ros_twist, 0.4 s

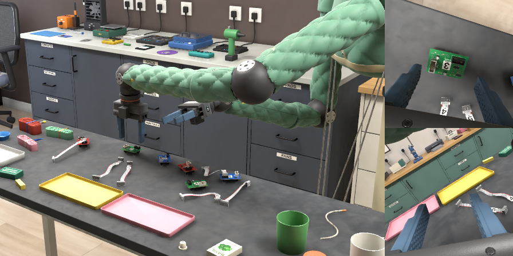R 737 73 954, 85 51 -13, 47 -85 -24, 56. L 859 -47 862, 1 0 -100, -75 66 -1, 72. Camera 942 1724 1521, -15 -93 -34, -99 16 0

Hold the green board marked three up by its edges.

right_twist: {linear: {x: -0.075, y: 0.061, z: 0.015}, angular: {x: -0.36, y: -0.55, z: -0.06}}
right_gripper: {position: 0.056}
left_twist: {linear: {x: 0.000, y: 0.001, z: 0.000}, angular: {x: 0.00, y: 0.00, z: 0.00}}
left_gripper: {position: 0.072}
